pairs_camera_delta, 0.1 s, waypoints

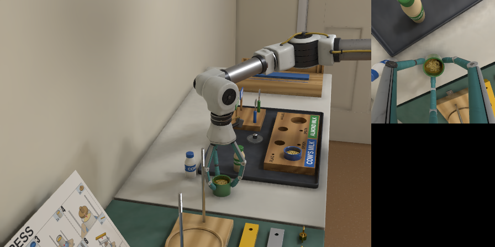R 107 176 1459, 3 90 44, 24 42 -87, 52, tips 0 -31 199, 29 17 199, -28 16 199. Base. Camera 836, -3 -90 -44

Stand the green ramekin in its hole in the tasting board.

position x=+0 y=+0 z=+0 rotation rx=-0.8 ry=+0.2 rz=+0.4 grip=-15 thumb thumb_x=+0 thumb_y=+22 thumb_z=-6 index index_x=-29 index_y=-17 index_z=-10 middle middle_x=+28 middle_y=-17 middle_z=-11 | base forward=+0 left=+0 turn_left=+0.0
